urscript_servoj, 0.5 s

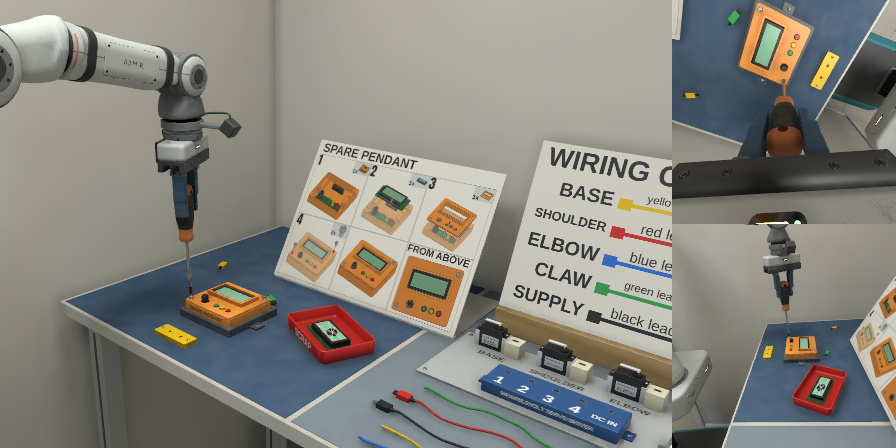R joints -6 12 91 0 77 -108, 546 51 206, 0 0 -100, -92 -40 0, 32. Torso joints 370. Camera -247 -787 566, 79 52 -32, 56 -83 2
servoj([-0.1043, 0.2074, 1.5855, 0.0004, 1.3469, -1.8766])
rq_move(182)
set_torso([0.370])

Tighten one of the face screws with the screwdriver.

servoj([-0.1050, 0.2100, 1.5979, -0.0013, 1.3312, -1.1586])
rq_move(204)
